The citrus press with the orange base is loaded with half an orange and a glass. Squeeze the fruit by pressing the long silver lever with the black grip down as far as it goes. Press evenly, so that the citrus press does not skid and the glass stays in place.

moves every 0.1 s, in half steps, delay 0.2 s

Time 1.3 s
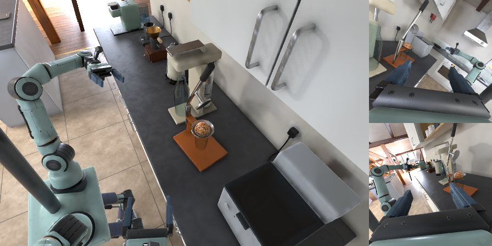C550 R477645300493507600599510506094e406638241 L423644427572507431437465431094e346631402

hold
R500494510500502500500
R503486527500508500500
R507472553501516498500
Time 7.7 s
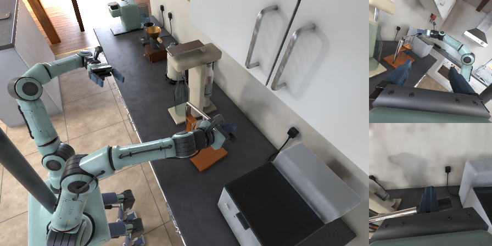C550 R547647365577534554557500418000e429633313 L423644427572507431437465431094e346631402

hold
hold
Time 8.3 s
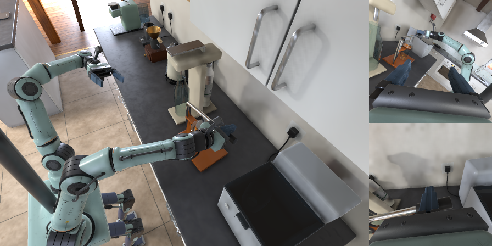C550 R547648365578533554557500418000e429633313 L423644427572507431437466431094e346631402

R502524504
R504526505
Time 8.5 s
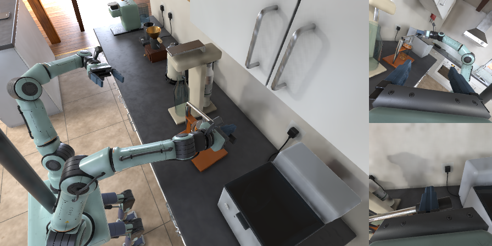C550 R547649365578533554557500418000e430633313 L423644427572507431437466431094e346631402

R504528505e506502495
R504530505e506502495
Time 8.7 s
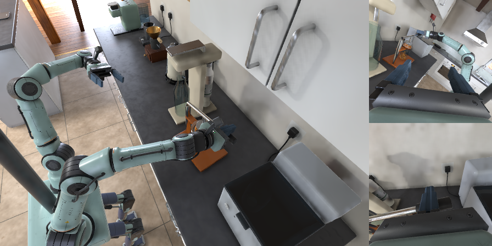C550 R547649365578532554557500418000e430633312 L423644427572507431437466431094e346631402

R504532505e507502497
Re504502501
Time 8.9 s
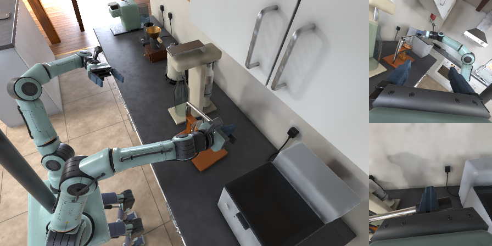C550 R547649364578532554557500418000e430633312 L422644427572507431437466431094e346631402

hold
hold
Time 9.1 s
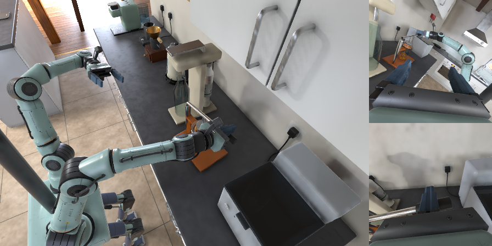C550 R547649364578532554557500418000e430633311 L422644427572507431437466431094e346631402

hold
hold
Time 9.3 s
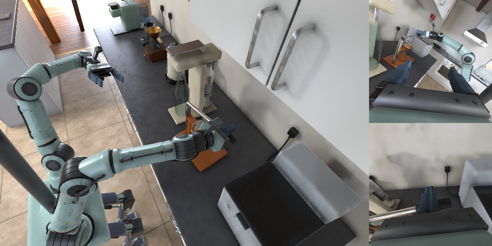C550 R547649364578532554557500418000e430633311 L422644427572507431437466431094e346631402

R505534506
R505536506
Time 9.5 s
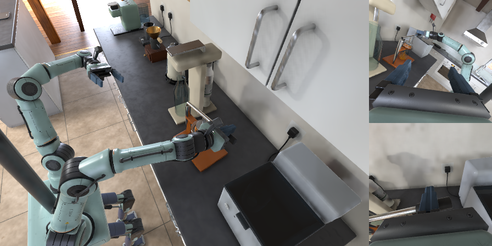C550 R547649364578532554557500418000e430633311 L422644427572507431437466431094e346631402

R505538506
R505540506
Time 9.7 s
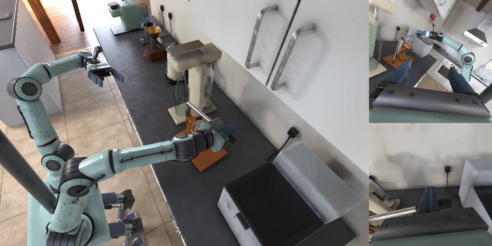C550 R547649364578531554557500418000e430633311 L422644427572507431437466431094e346631402

hold
hold
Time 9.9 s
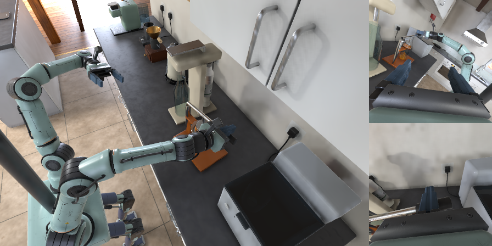C550 R547649364578531554557500418000e430633311 L422644427572507431437466431094e346631402

hold
hold
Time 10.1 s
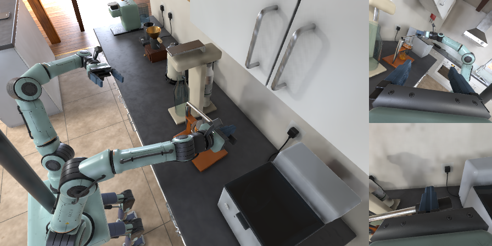C550 R547650364578531554557500418000e430633311 L422644427572507431437466431094e346631402

hold
hold
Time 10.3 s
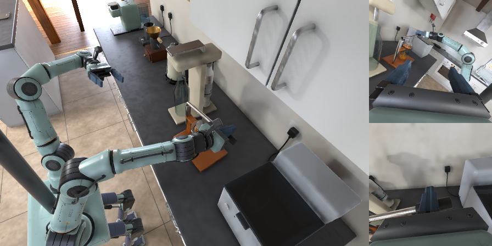C550 R547650364578531554557500418000e430633311 L422644427572507431437466431094e346631402

hold
hold
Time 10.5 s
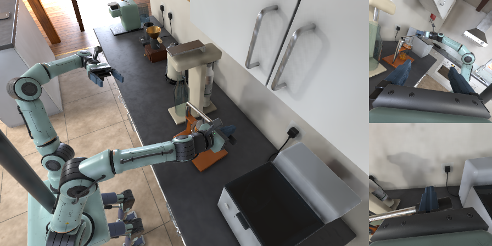C550 R547650364578531554557500418000e430633311 L422644427572507431437466431094e346631402

hold
hold
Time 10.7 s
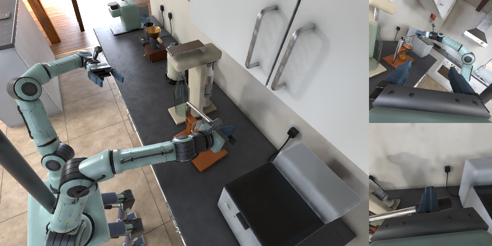C550 R547650364578531554557500418000e430633311 L422644427572507431437466431094e346631402

hold
hold
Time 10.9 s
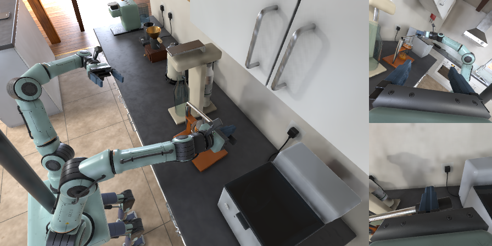C550 R547650364578531554557500418000e430633311 L422644427572507431437466431094e346631402

hold
R504518505
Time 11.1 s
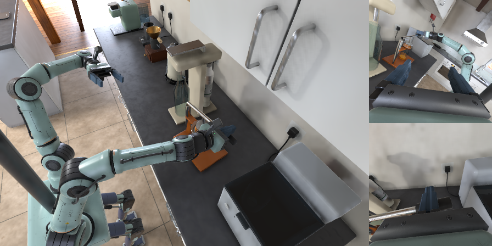C550 R547650364578531554557500418000e430633311 L422644427572507431437466431094e346631402

R501500503
R496476499
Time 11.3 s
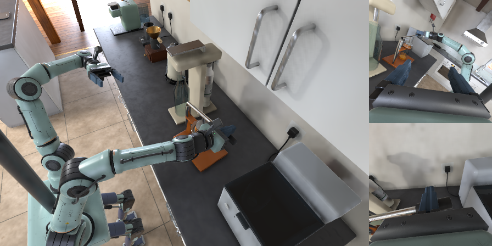C550 R547650364578532554557500418000e430633311 L422644427572507431437466431094e346631402

R490452493498498503540
R475426483499500502540
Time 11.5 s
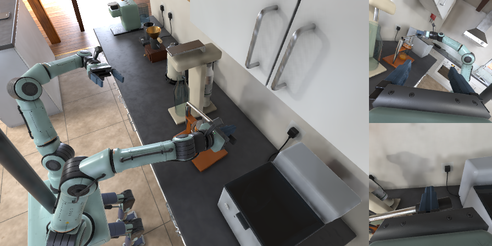C550 R547649365577534554557500418000e429633312 L423644427572507431437465431094e346631402

R460414473500500500540
R441422462500500500540
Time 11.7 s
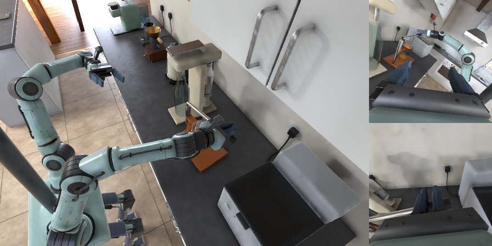C550 R546644363577534554557500418040e428633313 L423644427572507431437465431094e346631402

R431436452500500500539
R434458452
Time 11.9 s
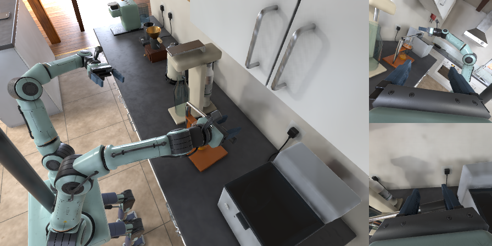C550 R541637361577534554557500418080e425631311 L423644427572507431437465431094e346631402

R447478461
R468492476
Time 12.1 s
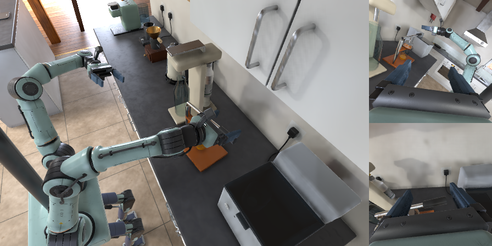C550 R535632357577534554557500418094e419628307 L423644427572507431437465431094e346631402

hold
R496500495
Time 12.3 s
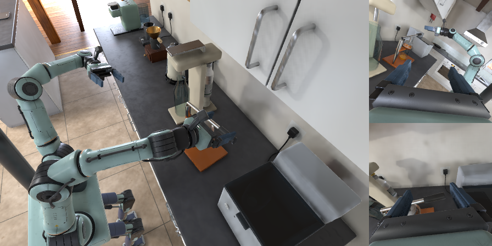C550 R532631354577534554557500418094e416626305 L423644427572507431437466431094e346631402

hold
hold
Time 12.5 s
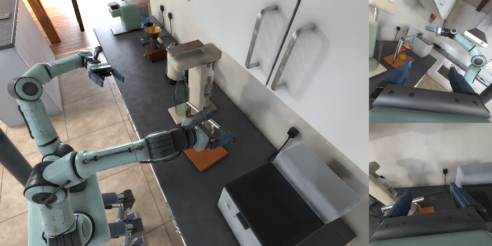C550 R532631354577534554557500418094e415626304 L423644427572507431437465431094e346631402

hold
hold
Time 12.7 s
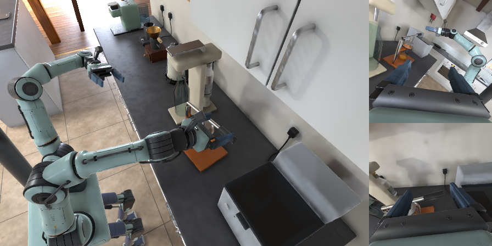C550 R531631354577534554557500418094e415626304 L423644427572507431437465431094e346631402

hold
hold
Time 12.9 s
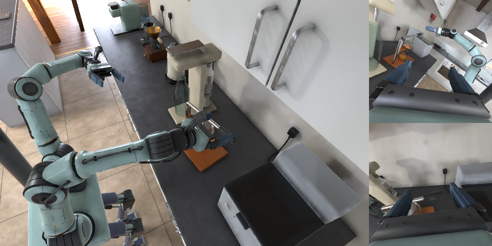C550 R531631354577534554557500418094e415626304 L423644427572507431437465431094e346631402

hold
hold
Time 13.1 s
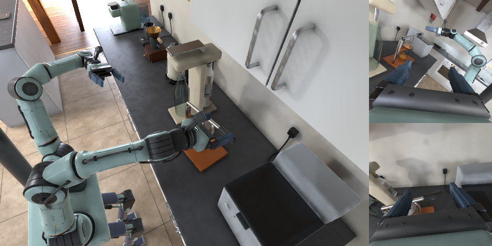C550 R531631354577534554557500418094e415626304 L423644427572507431437465431094e346631402

hold
hold
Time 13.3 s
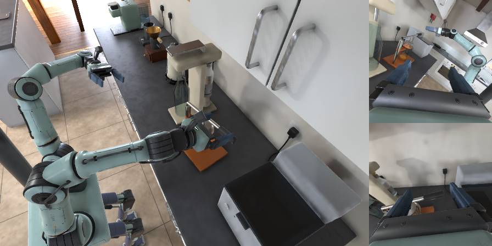C550 R531631354577534554557500418094e415626304 L423644427572507431437465431094e346631402

hold
hold
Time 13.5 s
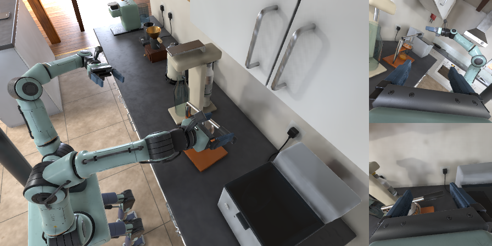C550 R531631354577534554557500418094e415626304 L423644427572507431437465431094e346631402

hold
hold
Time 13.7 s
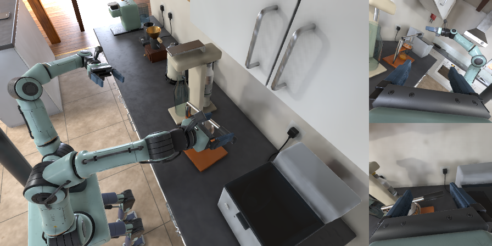C550 R531631354577534554557500418094e415626304 L423644427572507431437465431094e346631402

hold
hold
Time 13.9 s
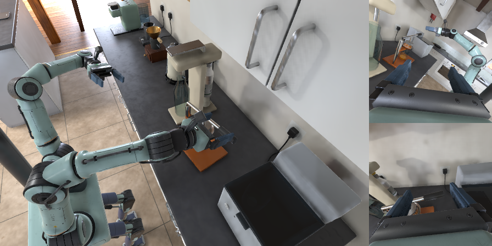C550 R531631354577534554557500418094e415626304 L423644427572507431437465431094e346631402

done
